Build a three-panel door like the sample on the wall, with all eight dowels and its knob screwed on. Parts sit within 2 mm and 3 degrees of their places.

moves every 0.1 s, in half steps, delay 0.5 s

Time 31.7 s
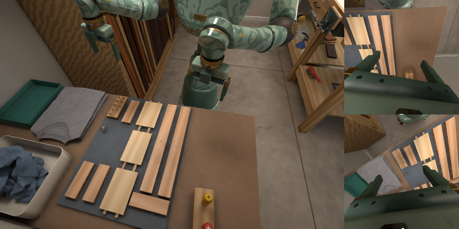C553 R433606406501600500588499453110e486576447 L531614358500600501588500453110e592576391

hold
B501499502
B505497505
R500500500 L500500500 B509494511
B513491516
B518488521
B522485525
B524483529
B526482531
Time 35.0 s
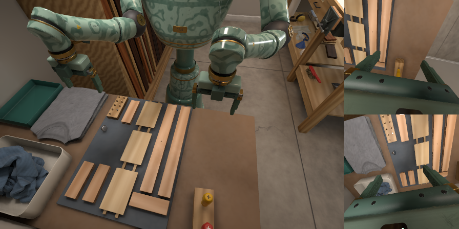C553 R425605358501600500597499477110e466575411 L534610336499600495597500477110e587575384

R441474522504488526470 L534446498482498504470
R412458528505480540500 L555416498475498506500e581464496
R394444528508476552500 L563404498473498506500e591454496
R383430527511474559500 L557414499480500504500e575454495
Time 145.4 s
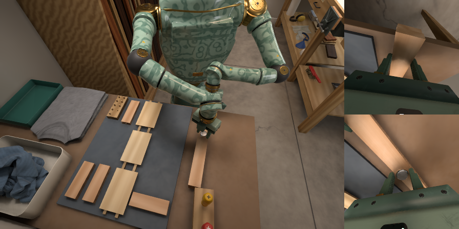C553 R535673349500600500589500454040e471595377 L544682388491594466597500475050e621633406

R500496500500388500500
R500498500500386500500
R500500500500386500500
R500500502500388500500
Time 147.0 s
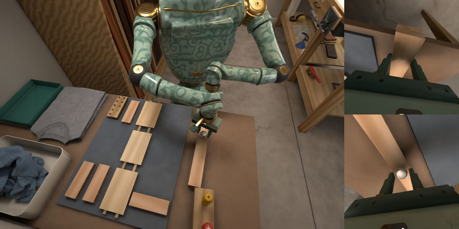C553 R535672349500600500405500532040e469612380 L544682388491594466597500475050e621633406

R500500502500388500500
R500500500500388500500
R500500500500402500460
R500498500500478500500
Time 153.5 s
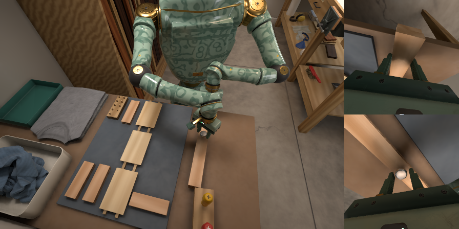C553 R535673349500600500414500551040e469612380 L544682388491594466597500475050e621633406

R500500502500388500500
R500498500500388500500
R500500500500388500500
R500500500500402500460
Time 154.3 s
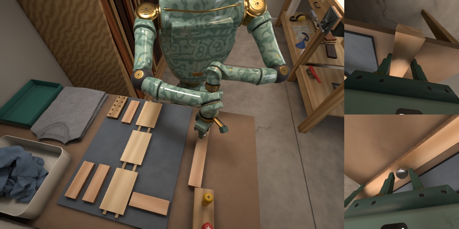C553 R535672349500600500455500411040e470619382 L544682388491594466597500475050e621633406

R500502502500614500500
R500502502500612500500
R500502502498612500500
R500504502500614500500
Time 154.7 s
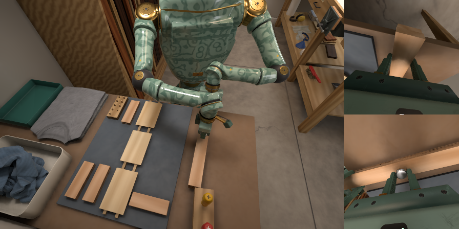C553 R535673349500600500455500411030e470618382 L544682388491594466597500475050e621633406

R500504502500614500500
R500504502500612502500
R500504502500612502500
R498504502500612500500
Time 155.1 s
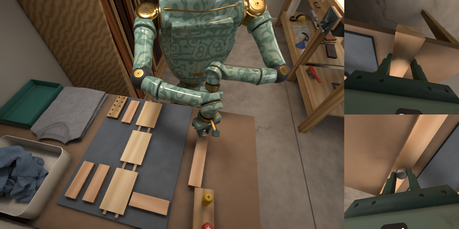C553 R535673349500600500404500473030e469615381 L544682388491594466597500475050e621633406

R498504502500614500500
R498504502500614500500
R500504502500612500500
R500504502500612500500
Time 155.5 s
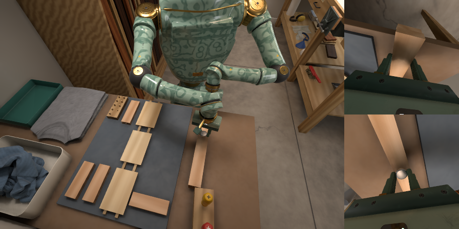C553 R535673349500600499415500552030e470611380 L544682388491594466597500475050e621633406

R498504502500612500500
R498504502500614500500e505476494
R498504504500614500500
R498504504500614500500
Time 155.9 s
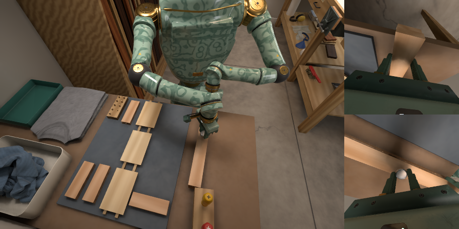C553 R535673349500600499481501598030e469608379 L544682388491594466597500475050e621633406

R500504504502612500500
R500504502502612500500
R500504502500612500500
R500504502500612500500
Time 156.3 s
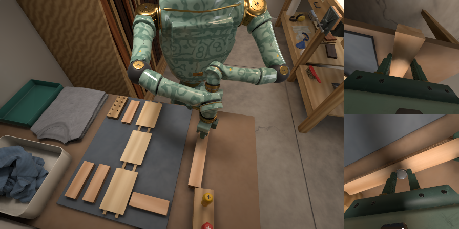C553 R535673349500600499559501581030e470603378 L544682388491594466597500475050e621633406

R500504502500612500500
R500504502500614500500
R500504502498614500500
R498504502500604500500
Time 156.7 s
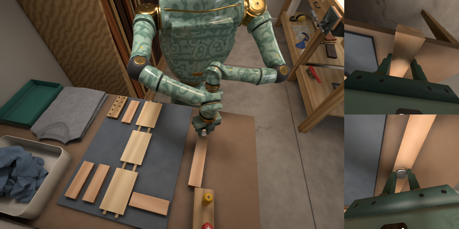C553 R535673349500600500599500511030e471599377 L544682388491594466597500475050e621633406

R498504502500566500500
hold
R500504502500504502500
hold
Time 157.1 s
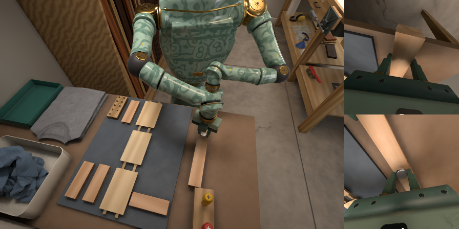C553 R535673349500600500576500435030e472594377 L544682388491594466597500475050e621633406

hold
R500500500500500500500
hold
hold
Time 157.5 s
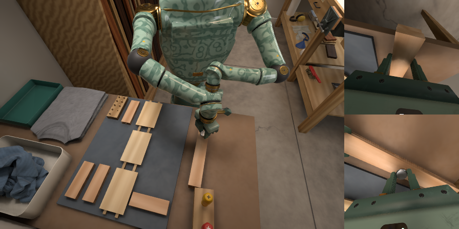C553 R535673349500600500545499410030e473593377 L544682388491594466597500475050e621633406

hold
R500502502500452500510
R500504504500406500500
R500502502500386500500
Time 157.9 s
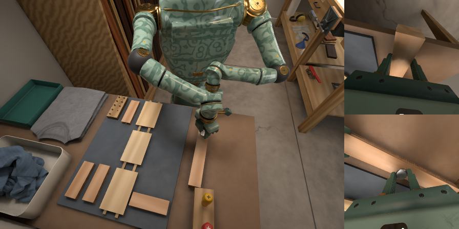C553 R535673349500600500544500410030e473593377 L544682388491594466597500475050e621633406

R498498502500386500500
R500496500500388500500
R500498500500388500500
R500498500500388500500
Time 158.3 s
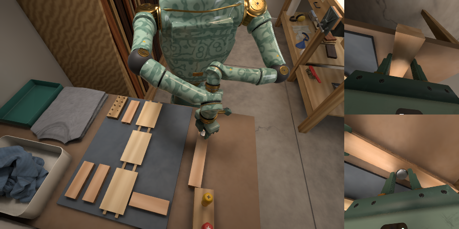C553 R535673349500600500563500422040e472595377 L544682388491594466597500475050e621633406

R500498502500388500500
R500498502502388500500
R500498500500386502500
R500498500500388500500
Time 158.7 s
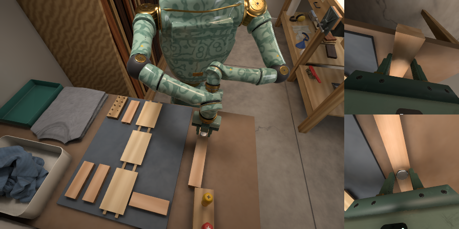C553 R535673349500600500600500493040e470600377 L544682388491594466597500475050e621633406

R502498502500388500500
R500498502500386500500
R500500502500386500500
R500500500500388500500
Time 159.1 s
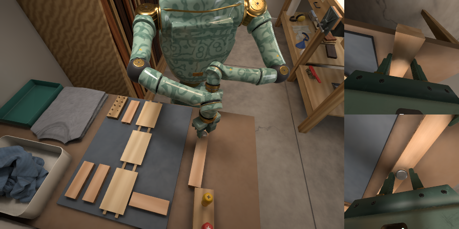C553 R535673349500600500573500568040e470604378 L544682388491594466597500475050e621633406

R500500500500388500500
R500498502500388500500
R500498502500388502500
R500500502500386500500
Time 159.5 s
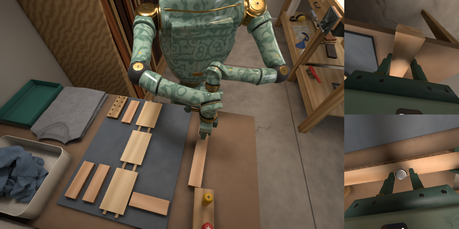C553 R535672349500600500499500600040e469609379 L544682388491594466597500475050e621633406

R502500500500386500500
R500500500500388500500
R500498500500388500500
R500500502500386500500
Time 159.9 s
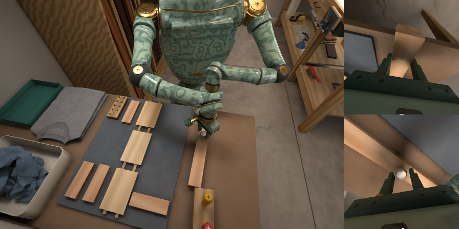C553 R535672349500600500427500568040e469612380 L544682388491594466597500475050e621633406

R500500502500386500500
R500498502500388500500
R500498500500388500500
R500500500500386500500
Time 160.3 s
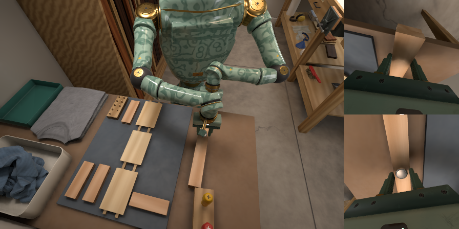C553 R535673349500600500400500493040e470616381 L544682388491594466597500475050e621633406

R500500500500402500460
R500498502500478500500
R502500502500562500500
R500500502500606500500
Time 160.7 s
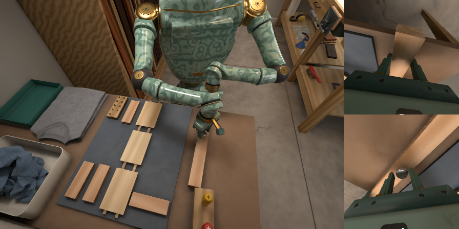C553 R535672349500600500438500422040e470619382 L544682388491594466597500475050e621633406

R500500502500614500500
R500502502500612500500
R500502502498612500500
R500504502498614500500
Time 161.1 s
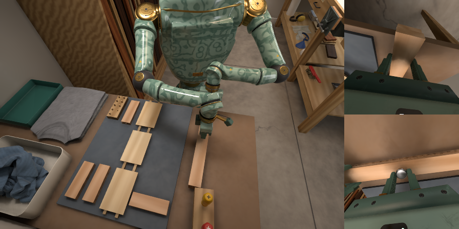C553 R535673349500600500480500402030e471621383 L544682388491594466597500476050e621633406

R500504502500614500500
R500504502500612500500
R498506502500612500500
R498506502500612500500
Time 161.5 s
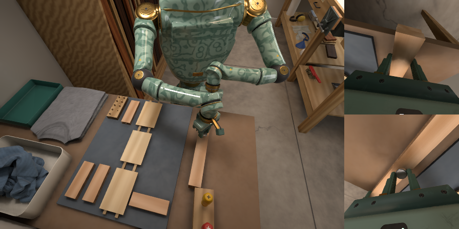C553 R535673349500600500411500454030e470617381 L544682388491594466597500476050e621633406

R498506502502612500500
R498506502502614500500e503478494
R498506502500614502500
R498506502500612502500
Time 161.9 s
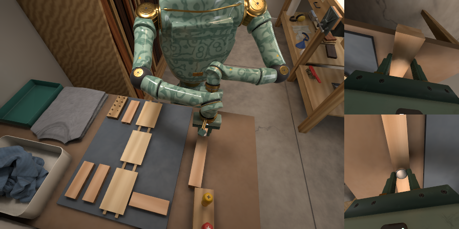C553 R535673349500600499406500534030e469614380 L544682388491594466597500476050e621633406

R498506502500612500500
R498506502500614500500
R498506502500614500500
R498506504502612500500
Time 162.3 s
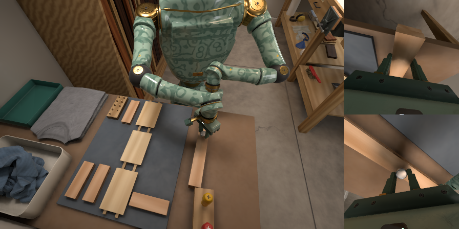C553 R535673349501600500461501592030e469609379 L544682388491594466597500476050e621633406

R498506504500612500500
R498506504500612500500
R498506504500614500500
R498506504502614500500
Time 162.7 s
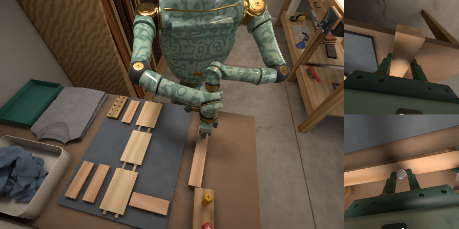C553 R535673349500600499541501591030e470605378 L544682388491594466597500476050e621633406

R498506504502612500500
R498506504500612500500
R500506504500612500500
R500506504500612500500
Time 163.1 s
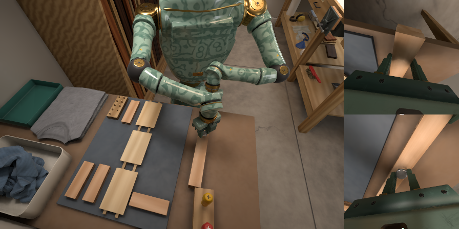C553 R535673349500600499595500532030e470602378 L544682388491594466597500475050e621633406

R500506504500606500500
R500506504500568502500
hold
R500506502502504500500
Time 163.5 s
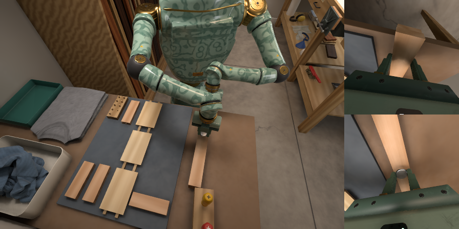C553 R535673349500600499588499452030e471597377 L544682388491594466597500475050e621633406

hold
R500506504500498500500
hold
hold
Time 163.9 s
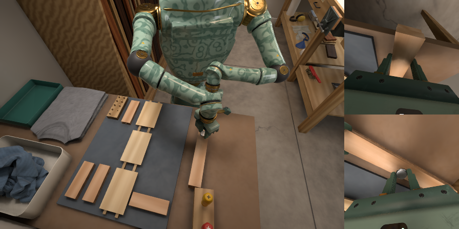C553 R535673349500600499545500411030e472594377 L544682388491594466597500475050e621633406

R500500500500500500500
hold
hold
hold
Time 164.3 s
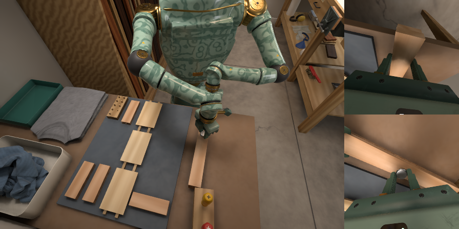C553 R535673349500600500544500410030e472594377 L544682388491594466597500475050e621633406

R500502502500452500510
R500504504502406500500
R500502502502388500500
R500500502500388500500
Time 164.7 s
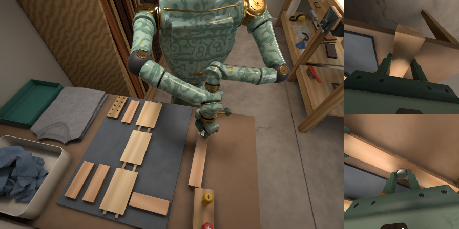C553 R535673349500600500544500410030e472594377 L544682388491594466597500475050e621633406

R500498500500386500500
R500498502500386500500
R500498500500388500500
R500498502500388500500
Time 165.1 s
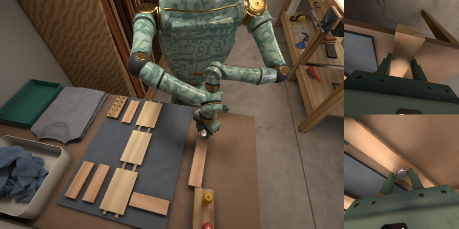C553 R535673349500600500577500437040e471598377 L544682388491594466597500476050e621633406

R500498500500388500500
R500496500500386500500
R500498502500386500500
R502498502500388500500
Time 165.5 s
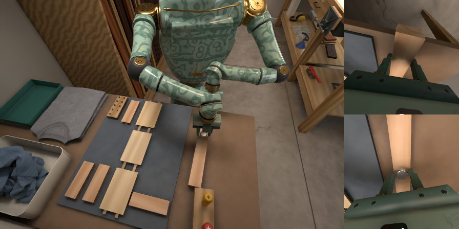C553 R535673349500600500599500514040e470603378 L544682388491594466597500475050e621633406

R500498502500388502500
R500498500500388502500
R500500500500388500500
R500500500500388500500
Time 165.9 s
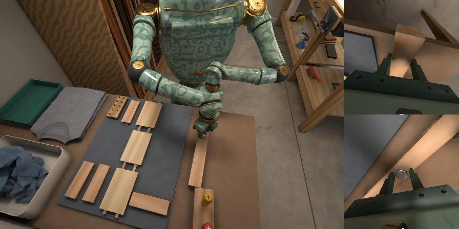C553 R535673349500600500557500582040e469607379 L544682388491594466597500476050e621633406

R500500502500386500500
R502498502500386500500
R502498500500388500500
R500500500500388500500
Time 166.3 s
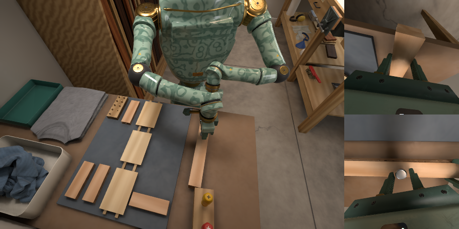C553 R535673349500600500479500598040e469611380 L544682388491594466597500475050e621633406

R500500502500386500500
R500500502500386500500
R500498500500388500500
R500500500500388502500
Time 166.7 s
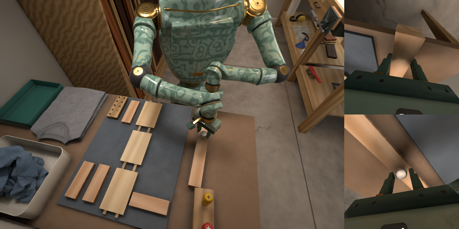C553 R535673349500600500420500560040e469613380 L544682388491594466597500476050e621633406

R500498502500388500500
R500498502500386500500
R498500500500386500500
R500500500500402500460
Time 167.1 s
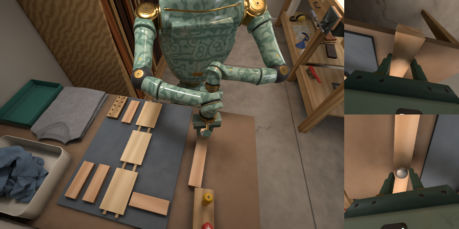C553 R535673349500600500404500472040e470618382 L544682388491594466597500476050e621633406

R500500502500480500500
R502498502500562500500
R502500502500604500500
R500500502500612500500
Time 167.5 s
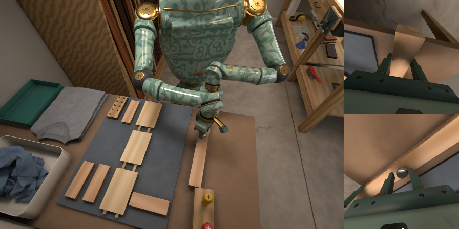C553 R535673349500600500456500410040e471621383 L544682388491594466597500476050e621633406

R500502502500614500500
R500502502498614500500
R500504502498614500500
R500504502500612500500
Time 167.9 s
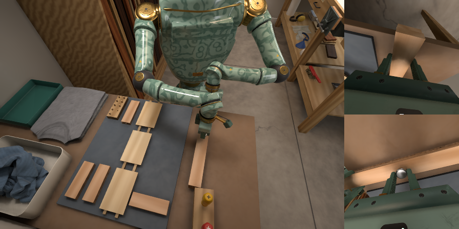C553 R535673349500600500454500411030e471620383 L544682388491594466597500476050e621633406

R498504502500612500500
R498506502500614500500
R498506502500614500500
R498506502500614500500
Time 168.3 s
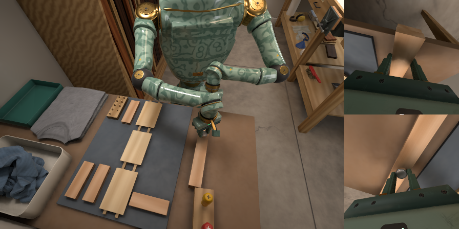C553 R535673349500600499404500474030e470617381 L544682388491594466597500476050e621633406

R498506502500612500500
R498506502502612500500
R498506502502612500500
R498506502500614500500
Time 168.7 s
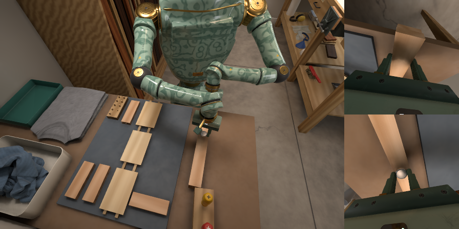C553 R535673349500600499415501553030e469613380 L544682388491594466597500476050e621633406

R498506502500614502500
R498506502502612500500
R498506504500612500500
R498506504500614500500
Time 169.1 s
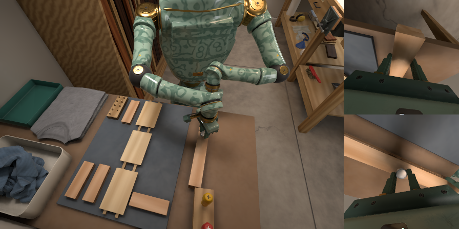C553 R535673349501600500481501598030e469610379 L544682388491594466597500476050e621633406

R498506504500614500500
R498506504502614500500
R498506504502612500500
R498506504500612500500e506476497
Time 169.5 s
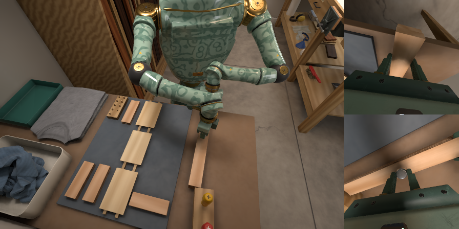C553 R535673349500600500559500581030e470606379 L544682388491594466597500476050e621633406

R498506504500612500500
R498506504500614500500
R500506504500612500500
R500506504500604500500
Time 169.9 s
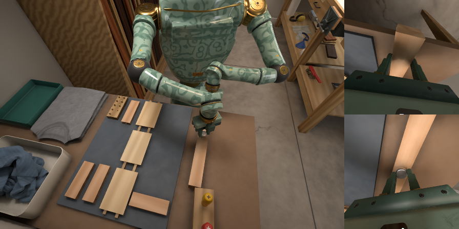C553 R535673349500600500599500512030e470602378 L544682388491594466597500476050e621633406

R500504504500568500500
hold
hold
hold
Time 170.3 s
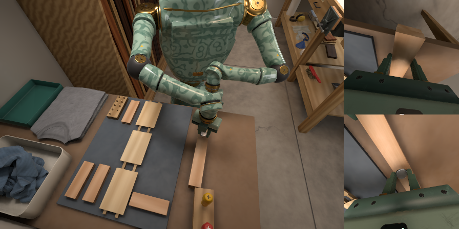C553 R535673349500600499582499443030e471598377 L544682388491594466597500476050e621633406

R500500500500500500500
hold
hold
hold
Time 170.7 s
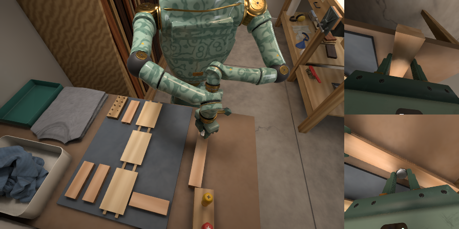C553 R535673349500600499544499410030e472595377 L544682388491594466597500476050e621633406

R500502502500452502511
R500504504500408502500
R500502502500388500500
R500498502502386500500
R500498502502386500500
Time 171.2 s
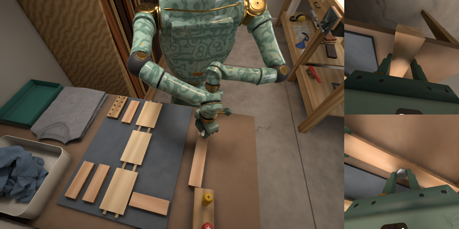C553 R535673349500600500544500410030e472595377 L544682388491594466597500476050e621633406

R500498500500386500500
R500498500500388500500
R498498500500388500500
R500496502500388500500
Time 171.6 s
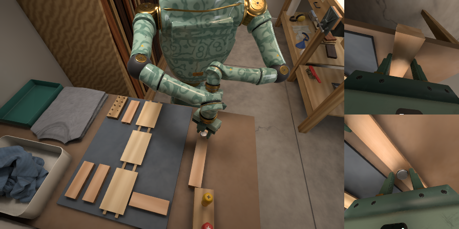C553 R535673349500600500589500453041e471600378 L544682388491594466597500476050e621633406

R500496502500388500500
R500498500500386500500
R500500500500386502500
R500500502500388502500
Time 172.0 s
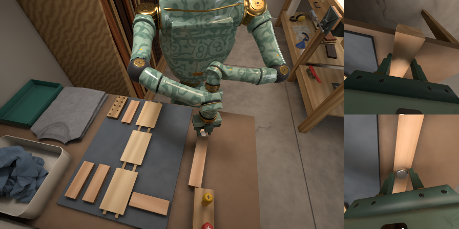C553 R535673349500600500594500534041e470604378 L544682388491594466597500476050e621633406

R502500502500388500500
R500500500502388500500
R500498500500388500500
R502498502500388500500
